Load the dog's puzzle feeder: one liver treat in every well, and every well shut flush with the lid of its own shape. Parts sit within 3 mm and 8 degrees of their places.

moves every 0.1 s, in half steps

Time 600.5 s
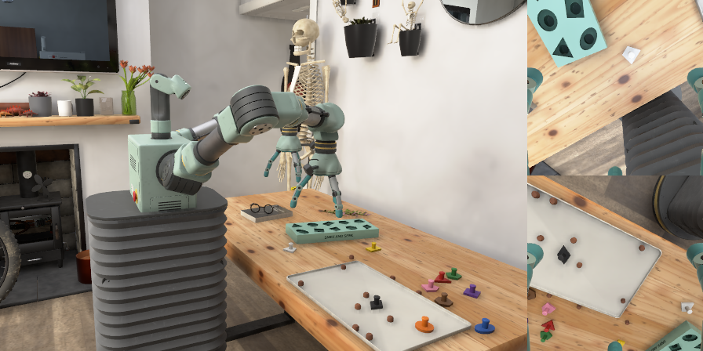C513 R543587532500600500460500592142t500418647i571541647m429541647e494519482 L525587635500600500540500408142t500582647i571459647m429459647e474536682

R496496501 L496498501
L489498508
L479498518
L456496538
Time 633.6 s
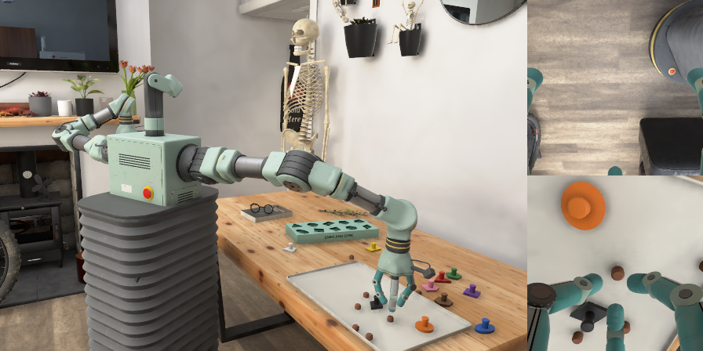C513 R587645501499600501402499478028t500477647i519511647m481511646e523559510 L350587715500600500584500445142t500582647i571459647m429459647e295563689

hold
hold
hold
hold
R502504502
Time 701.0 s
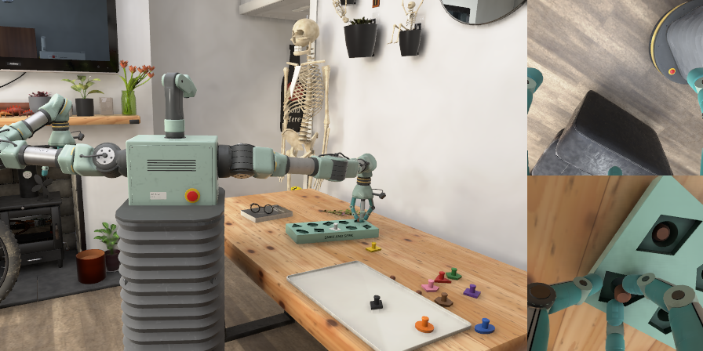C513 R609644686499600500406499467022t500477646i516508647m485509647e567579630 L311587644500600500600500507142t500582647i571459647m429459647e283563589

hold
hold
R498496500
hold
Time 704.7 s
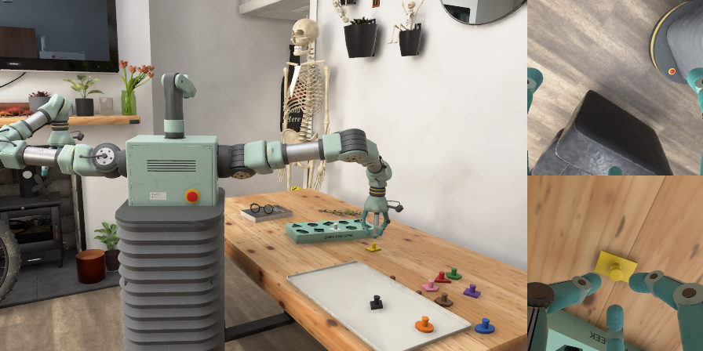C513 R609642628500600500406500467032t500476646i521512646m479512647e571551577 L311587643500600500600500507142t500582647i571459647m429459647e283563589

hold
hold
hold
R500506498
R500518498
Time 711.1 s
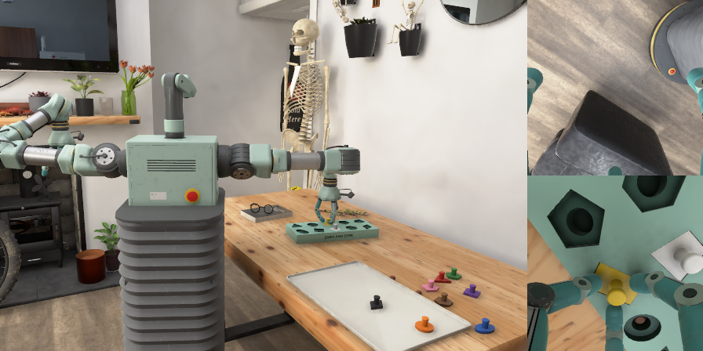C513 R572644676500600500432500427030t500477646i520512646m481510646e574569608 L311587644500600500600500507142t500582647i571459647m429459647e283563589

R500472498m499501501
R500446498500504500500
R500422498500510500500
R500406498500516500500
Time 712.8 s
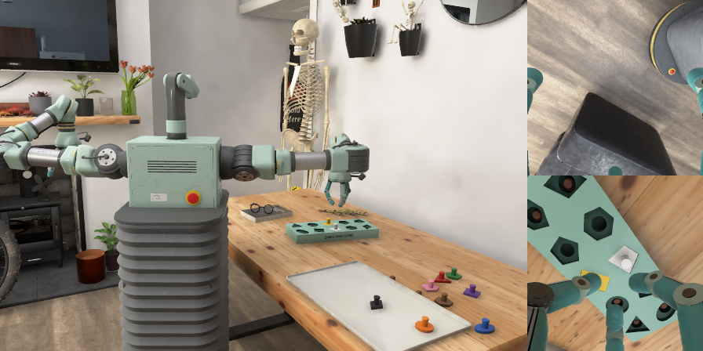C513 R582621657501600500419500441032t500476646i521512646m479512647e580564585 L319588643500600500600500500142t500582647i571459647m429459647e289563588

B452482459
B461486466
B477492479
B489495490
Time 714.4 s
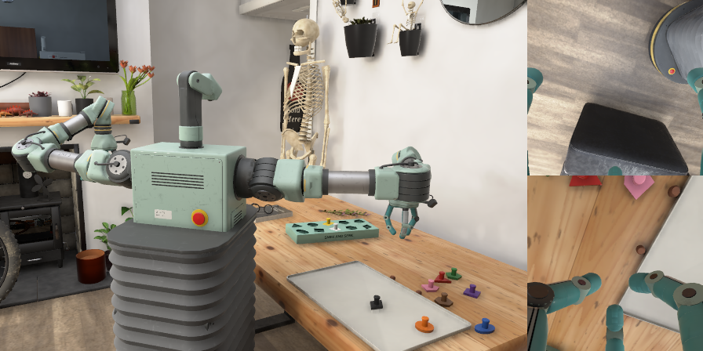C513 R615621574500600500407500464032t500476646i521512646m479512647e594565505 L357588627500600499597500474142t500582647i571459647m429459647e314563583

hold
hold
hold
hold
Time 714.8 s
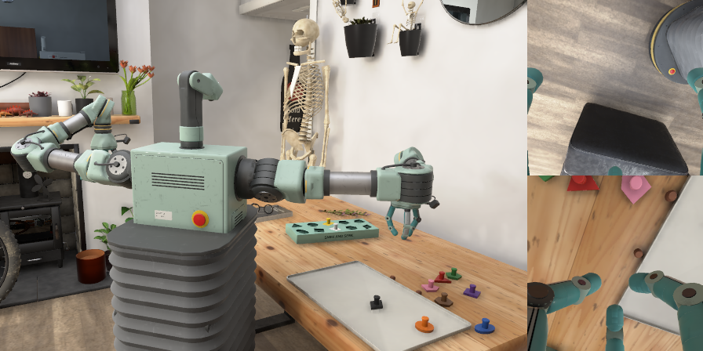C513 R615621572500600500407500464032t500476646i521512646m479512647e594565505 L358587625500600500597500474142t500582647i571459647m429459647e314563583

hold
hold
hold
R511504494
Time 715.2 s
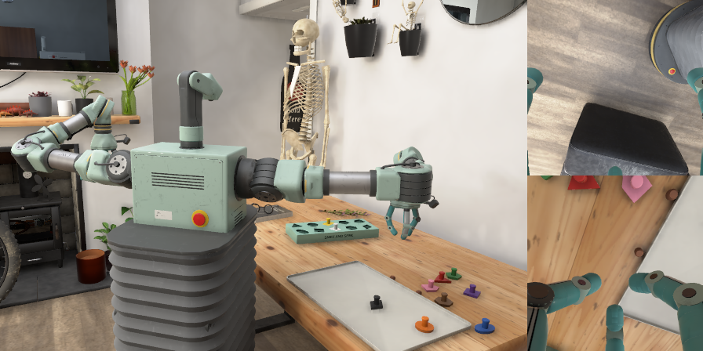C513 R615621572500600500407500464032t500476646i521512646m479512647e594565505 L357587626500600500597500474142t500582647i571459647m429459647e314563583

R529510491
R556524482
R581536476
R600548468
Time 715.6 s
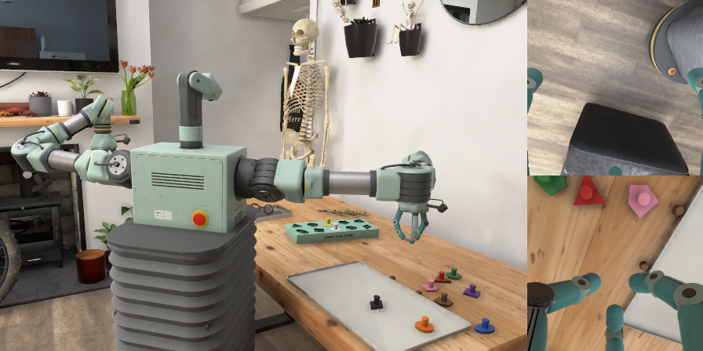C513 R624625570500600500407500464032t500476646i521512646m479512647e594566506 L357587626500600500597500474142t500582647i571459647m429459647e314563583

R608554467
R604560468
R591562472
R564556481
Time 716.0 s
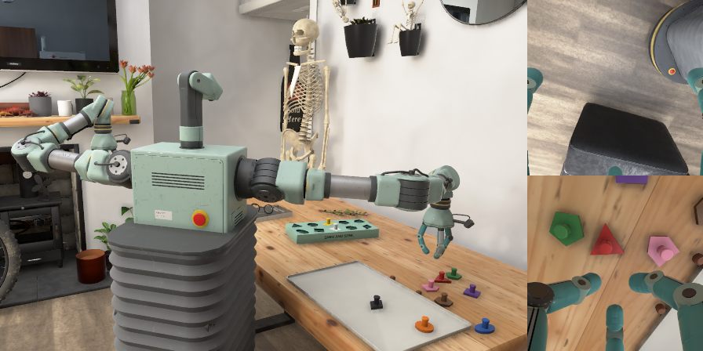C513 R642636564499600500407499464032t500476646i521512646m479512647e595572512 L357587626500600500597500474142t500582647i571459647m429459647e314563583

R536544488
R515524493
hold
hold
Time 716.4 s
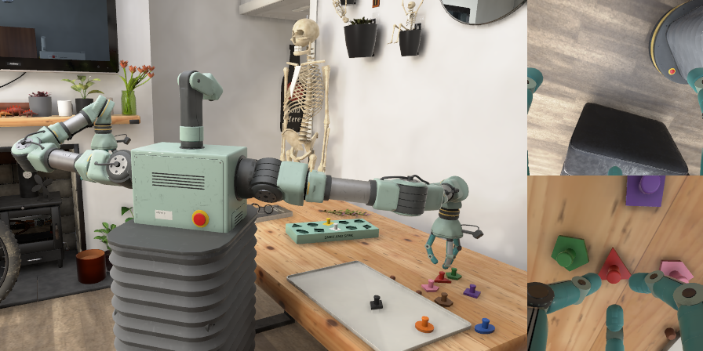C513 R647642563500600500407500464032t500476646i521512646m479512647e596576515 L357587626500600500597500474142t500582647i571459647m429459647e314563583

hold
hold
R498506500
R500518500
R500538502
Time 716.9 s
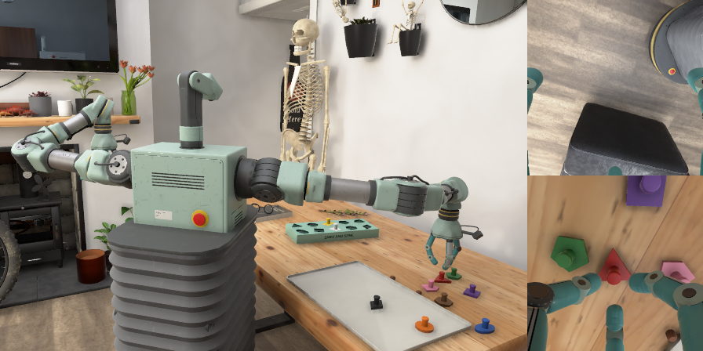C513 R647643563500600500407500464032t500476646i521512646m479512647e596577515 L357587626500600500597500474142t500582647i571459647m429459647e314563583

R500548500
R498546500
R498532498
R500516498
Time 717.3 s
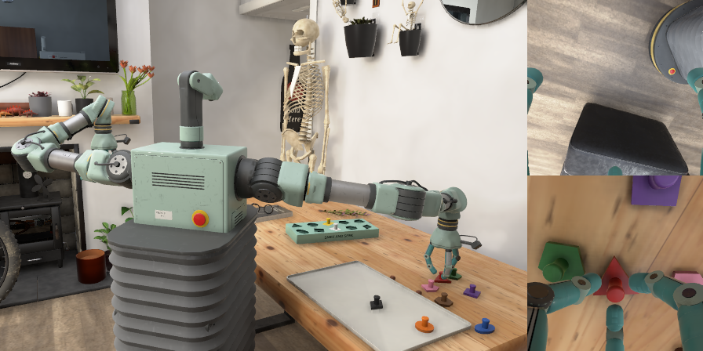C513 R647651563500600500407500464032t500476646i521512646m479512647e595580517 L357587626500600500597500474142t500582647i571459647m429459647e314563583

hold
hold
hold
R498496498500498500500t500503501i498499501m504498500
R498496498500496500500t500504501i497498501m505498500
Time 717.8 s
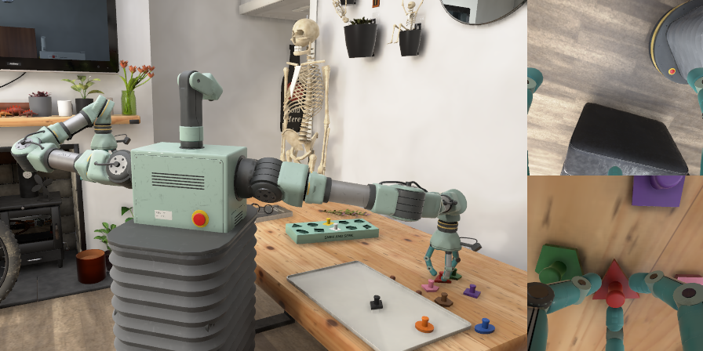C513 R647652563500600500407500464031t500476647i520512646m480511647e595580517 L357587626500600500597500474142t500582647i571459647m429459647e314563583

Rt500505500i496498500m505498500
Rt500506500i495497500m505497500
Rt500506500i495497500m505497500
R498494498t500506500i495497500m505497500
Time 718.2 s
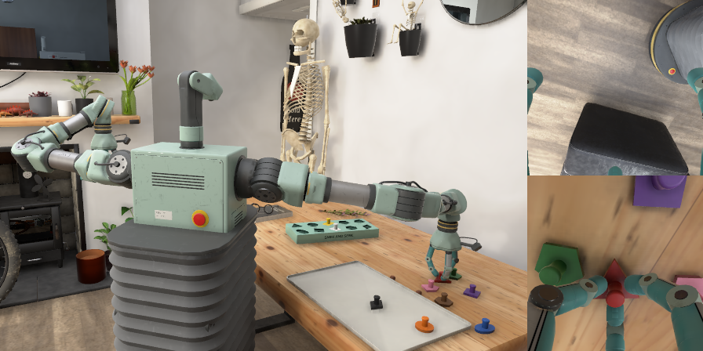C513 R647652563500600500407500462018t500483647i516509647m486508647e595580517 L357587626500600500597500474142t500582647i571459647m429459647e314563583

R498482498500502500500t500506500i495497500m505497500
R496464501t500506500i495497500m505497500
R484438513t500506497i493496496m508496496
R466418528500498500500t500517490i479488485m522487485
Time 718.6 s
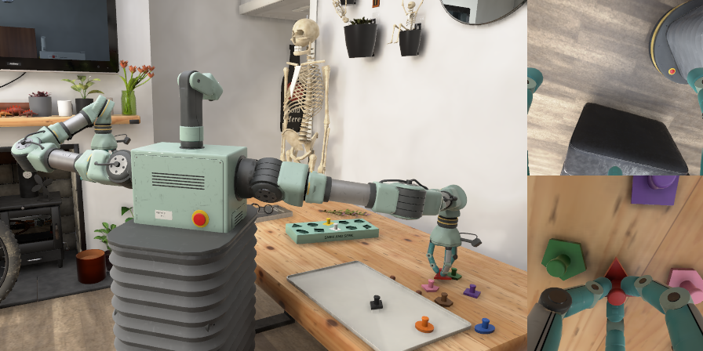C513 R647649564500600500407500463012t500487648i513508648m488507648e595578517 L357587626500600500597500474142t500582647i571459647m429459647e314563583

R442418551500494500500t500526481i468481472m532481471
R421432569500492500500t500528479i465480468m535480467
R406456581500490500500t500527481i466480470
R402472588500490500500m534481469
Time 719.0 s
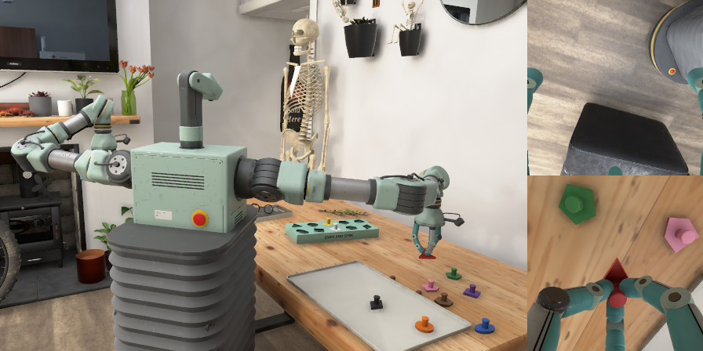C513 R637636573500600500408500460008t500489645i511507646m490506646e596575516 L357587625500600500597500474142t500582647i571459647m429459647e314563583

R400484590500490502500
R400492590500490502500
R400496590500490502500
R400498590500488500500
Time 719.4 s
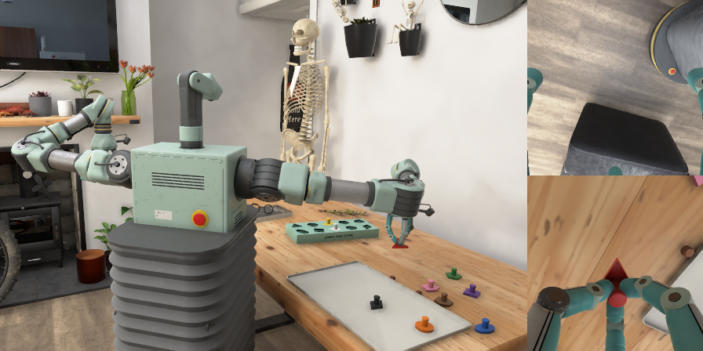C513 R617634592500600500412500453008t500489645i511507646m490506646e596580525 L357587626500600500597500474142t500582647i571459647m429459647e314563583

R400496590500488500500
R400496590502490500500
R400496588502490502500
R400498588500490502500
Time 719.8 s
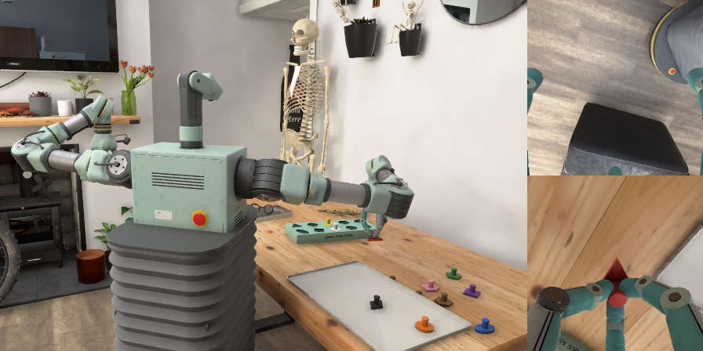C513 R600634608500600500415500448008t500489645i511507646m490506646e594585538 L357587626500600500597500474142t500582647i571459647m429459647e314563583

R400498588500488500500e476510596
R398498591500490500500e471502600
R400496590502490500500e468492599
R400496590500490500500
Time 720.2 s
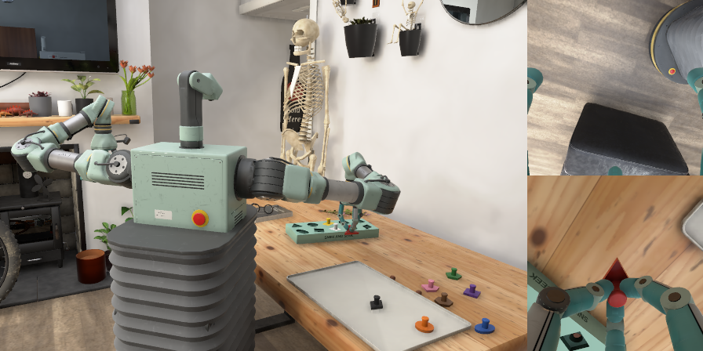C513 R582634625500600500418500442008t500489645i511507646m490506646e589585555 L357587626500600500597500474142t500582647i571459647m429459647e314563583

R402498588500488500500
R400498590500488500500e447492603
R402498588502490502500
R402496590502490502500
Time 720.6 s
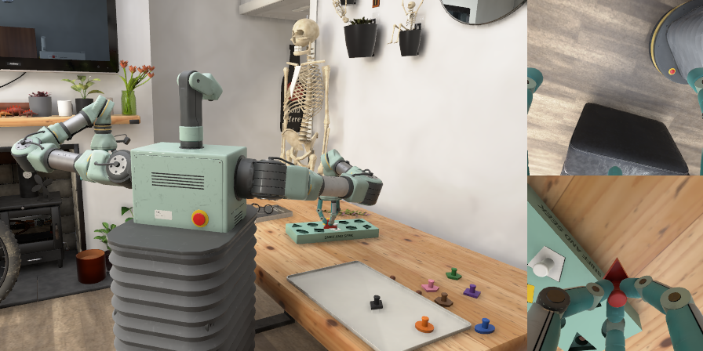C513 R565634641500600500423500437008t500489645i511507646m490506646e581584573 L357587626500600500597500474142t500582647i571459647m429459647e314563583

R402498588502490500500i466479469m535481468e428486598
R402498590502490500500
R405502585502490500500
R410504579500492500500
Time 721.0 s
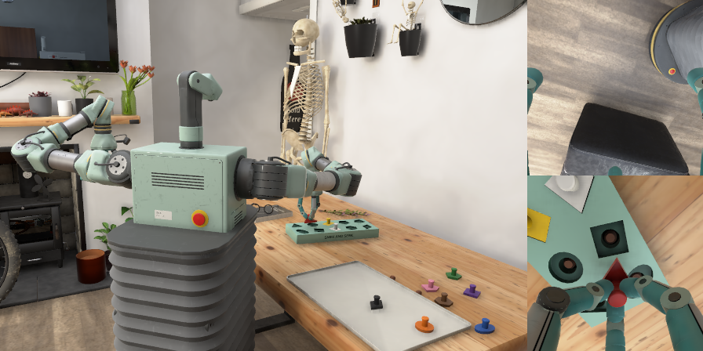C513 R547634658500600500427500432008t500489645i511507646m490506646e568582590 L357587626500600500597500474142t500582647i571459647m429459647e314563583

R431506561
R454506540502498500500
R479506518
R493502505t500526483
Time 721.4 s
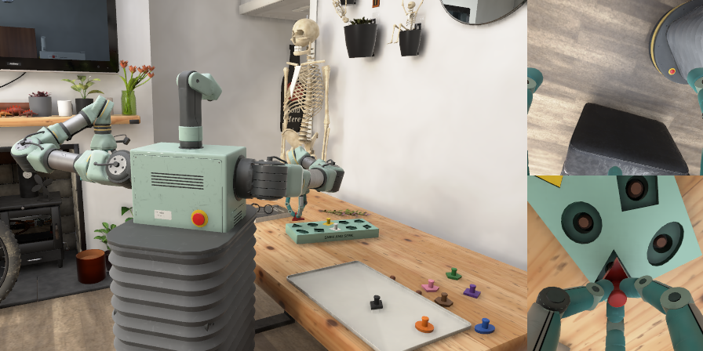C513 R537635667500600500428500430008t500489645i511507646m490506646e557582599 L357587626500600500597500474142t500582647i571459647m429459647e314563583

hold
hold
hold
hold
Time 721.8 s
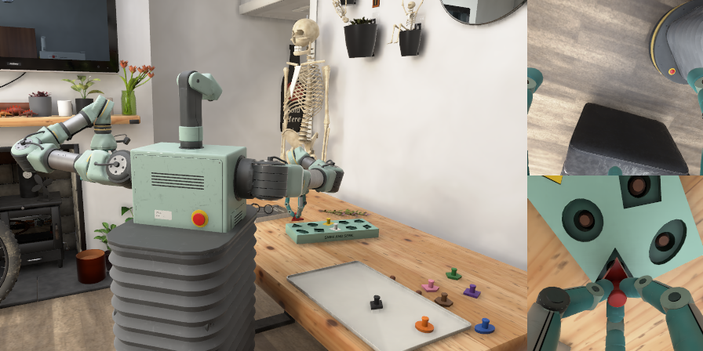C513 R537636667500600500428500430008t500489646i511507646m490506646e557582599 L357587626500600500597500474142t500582647i571459647m429459647e314563583

hold
R503498495
R505498495
hold
hold
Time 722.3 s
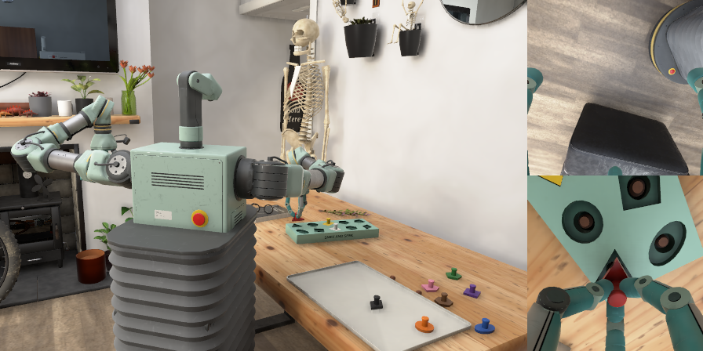C513 R538636667500600501428500430008t500489646i511507646m490506646e557582599 L357587626500600500597500474142t500582647i571459647m429459647e314563583

hold
R499512496498496500500
R500528498498492500500
R500538498
R502534498
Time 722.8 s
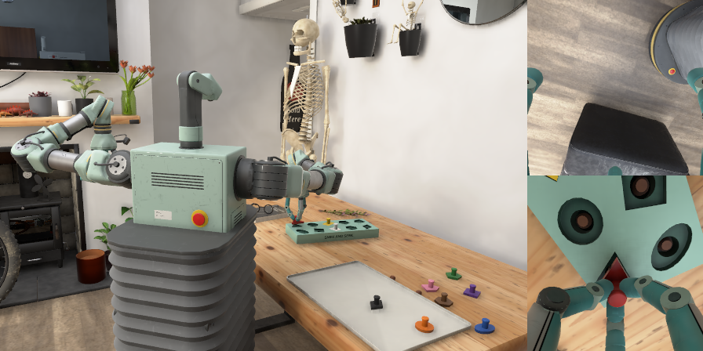C513 R537640667500600499430499428008t500489646i511507646m490506646e556584599 L357587626500600500597500474142t500582647i571459647m429459647e314563583

R501526496502498500500
R501518496
R501512496t500525483m535482467
hold
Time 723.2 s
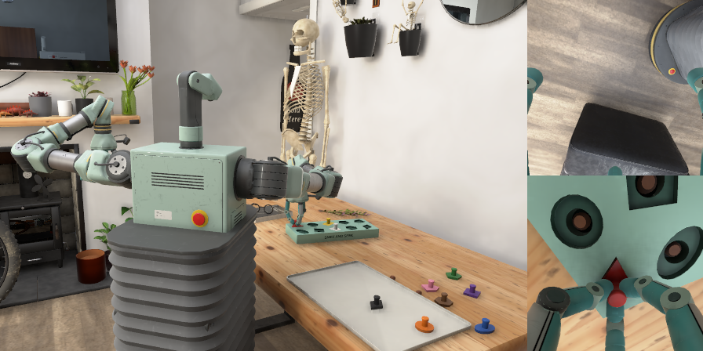C513 R537644667500600500431500427008t500489646i511507646m490506646e556586598 L357587626500600500597500474142t500582647i571459647m429459647e314563583

hold
hold
Rt500514492i481489487m520490486
R501500496t500501500i499500500m501500500
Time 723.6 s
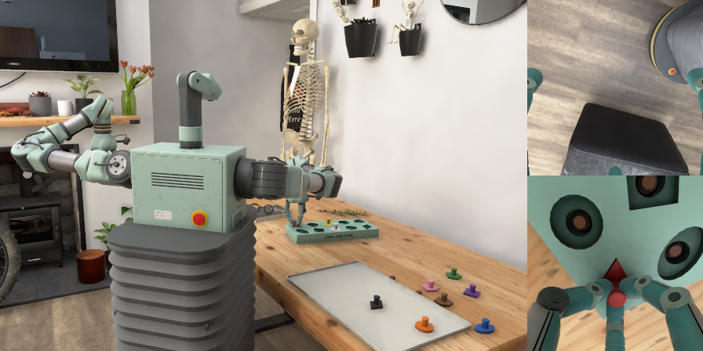C513 R537644667500600500431500428008t500489646i512507646m490506646e556587598 L357587626500600500597500474142t500582647i571459647m429459647e314563583

Rt500499500i501501500m499501500
R501498496t500498500i502501500m498501500
Rt500497499i503502499m498502499
Rt500492500i507504500m493505500
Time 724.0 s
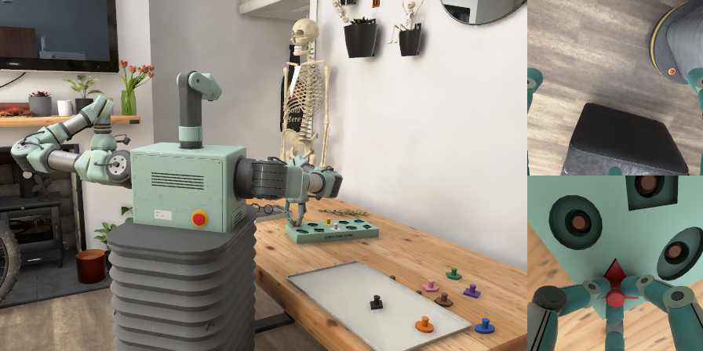C513 R537644667500600500431500428014t500485646i514508646m487507646e556587598 L357587626500600500597500474142t500582647i571459647m429459647e314563583

Rt500489500i507504501m490506500
R502494498t500492500m493504500
R502482498t500497500
R501464496
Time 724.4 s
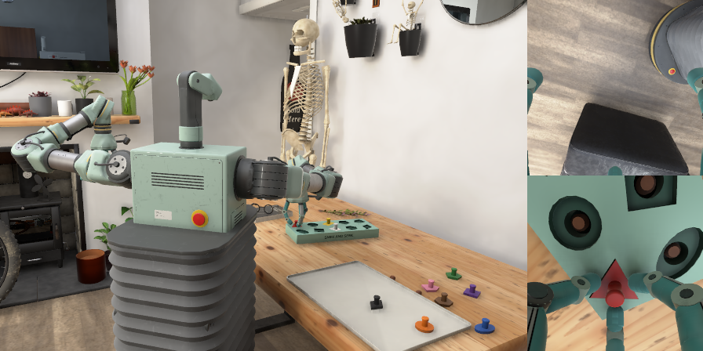C513 R538644667500600500431500428031t500476646i520512647m479512646e556586598 L357587626500600500597500474142t500582647i571459647m429459647e314563583

R507442481
R515432459
R532444425
R543466395
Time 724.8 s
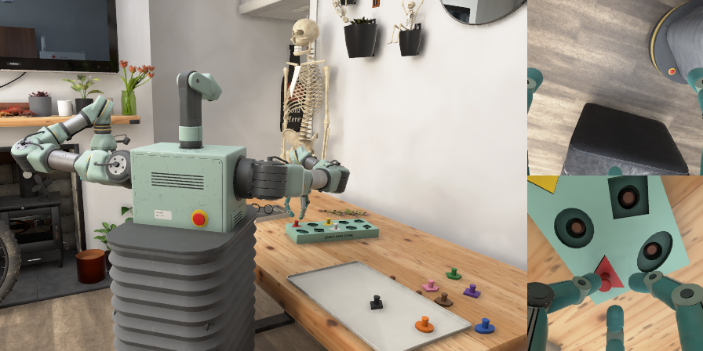C513 R539635663500600500431501428032t500476646i520512647m479512646e563581594 L357587626500600500597500474142t500582647i571459647m429459647e314563583

R551486375
R552496369
R552498369
R552498369
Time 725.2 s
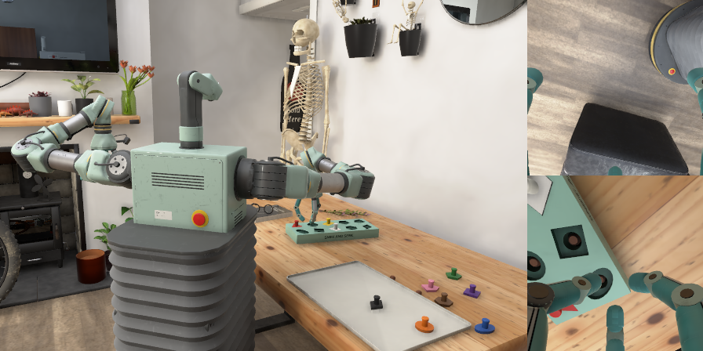C513 R549632639500600501431501428032t500476646i520512647m479512646e580582576 L357587626500600500597500474142t500582647i571459647m429459647e314563583

R552498369
R552498369
R553500371
R553498371
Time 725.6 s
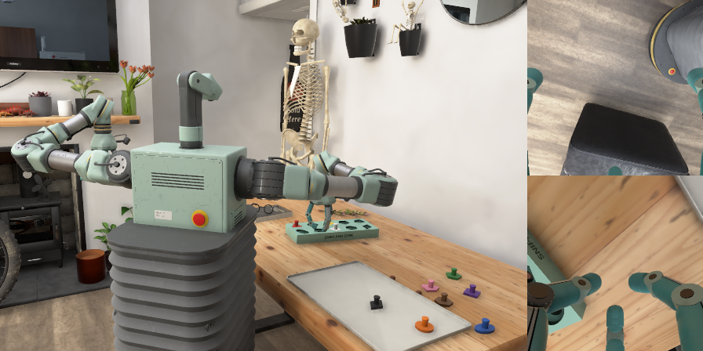C513 R558632616500600501431501428032t500476646i520512647m479512646e591581554 L357587626500600500597500474142t500582647i571459647m429459647e314563583

R553500371
R551498371
R551498371
R551496371
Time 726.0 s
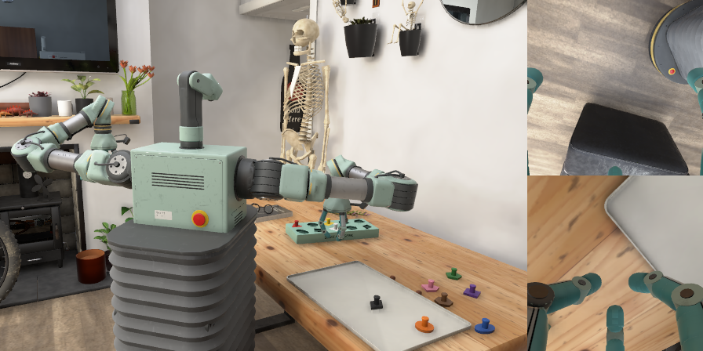C513 R566632596500600501431501428032t500476646i520512647m479512646e596577529 L357587626500600500597500474142t500582647i571459647m429459647e314563583

R551498371
R551498371
R551498371
R550498369
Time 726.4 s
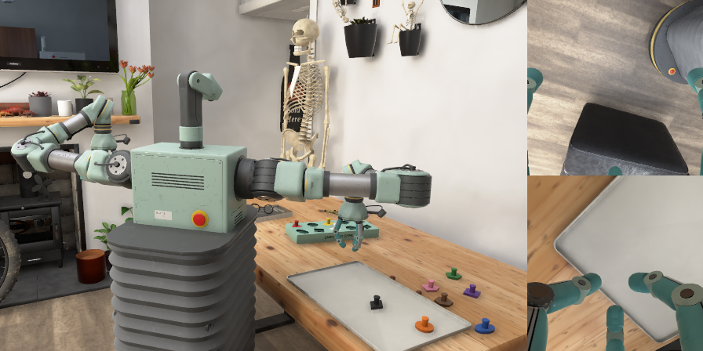C513 R574632574500600500431500428032t500476646i520512647m479512646e594566503 L357587626500600500597500474142t500582647i571459647m429459647e314563583

R550498369
R553496371e441436380
R551496371e434442388
R551498371e429452397
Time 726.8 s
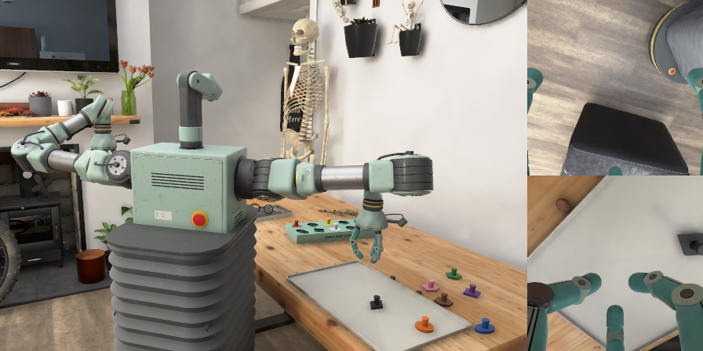C513 R585632548500600500431500428032t500476646i520512647m479512646e583554480 L357587625500600500597500474142t500582647i571459647m429459647e314563583

R551498371e427456407
R553498371e427462417
R551498371e429466427
R551500371e435474440
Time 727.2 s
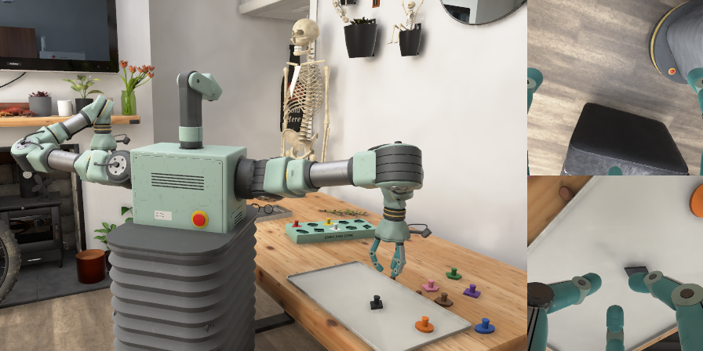C513 R592632528500600500431500428032t500476646i520512647m479512646e570547464 L357587625500600500597500474142t500582647i571459647m429459647e314563583

R551502371e440482447
R551508371e448490456
R548520378e457500463
R542532389e473512474
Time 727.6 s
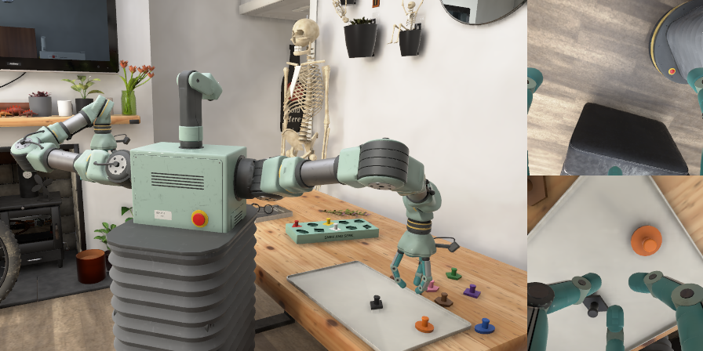C513 R602634503500600501431500428032t500476646i520512647m479512646e560544456 L357587625500600500597500474142t500582647i571459647m429459647e314563583

R531538422e487520484
R518536454
R507524483
hold
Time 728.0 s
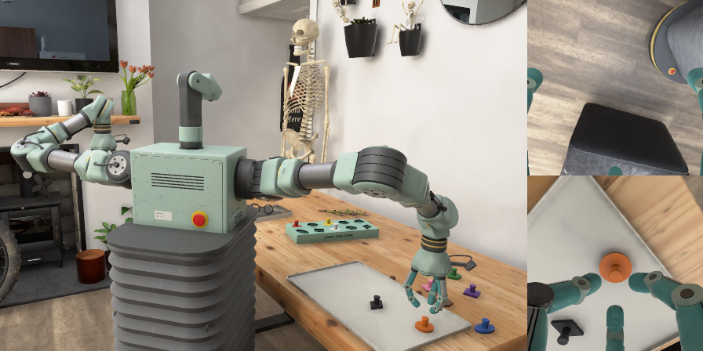C513 R607641492500600500431500428032t500476646i520512647m479512646e559548454 L357587625500600500597500474142t500582647i571459647m429459647e314563583

hold
hold
hold
hold
R500500498
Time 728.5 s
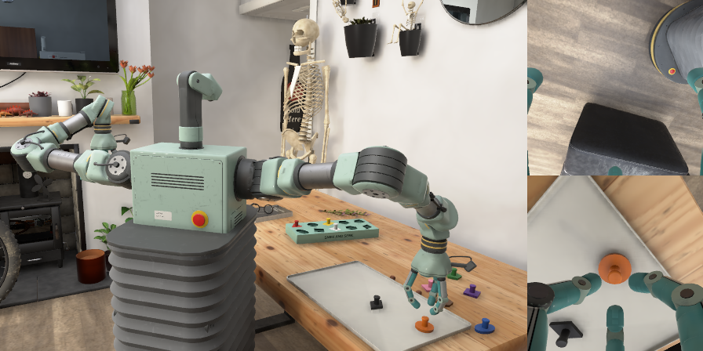C513 R607641492500600500431500428032t500476646i520512647m479512646e559548454 L357587625500600500597500474142t500582647i571459647m429459647e314563583

R500504498
R498514498
R498528500
R498546498
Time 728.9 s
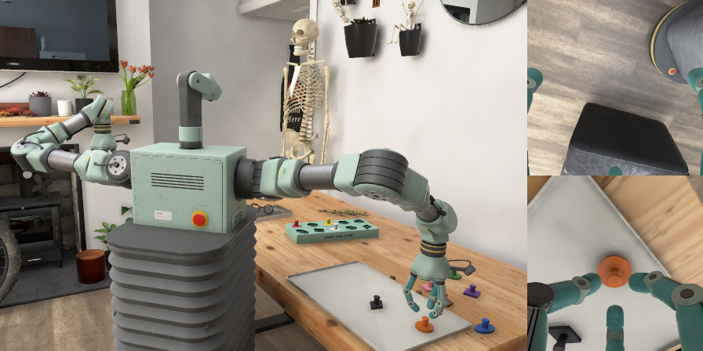C513 R606644492500600500431500428032t500476646i520512647m479512646e559549454 L357587625500600500597500474142t500582647i571459647m429459647e314563583

R500550500
R500542498
R500524498
R500510498
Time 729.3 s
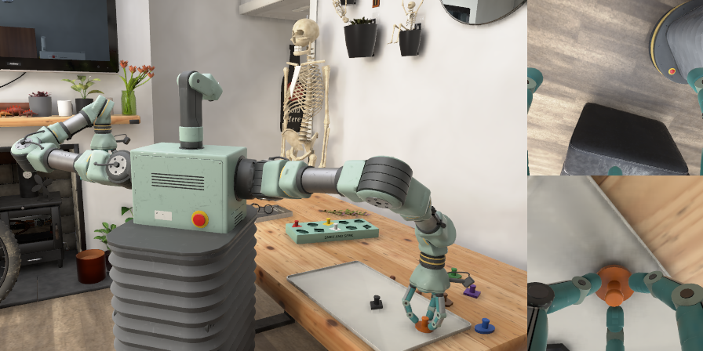C513 R606651492500600500431500428032t500476646i520512647m479512646e562553455 L357587625500600500597500474142t500582647i571459647m429459647e314563583

hold
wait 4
R498498500
hold
hold
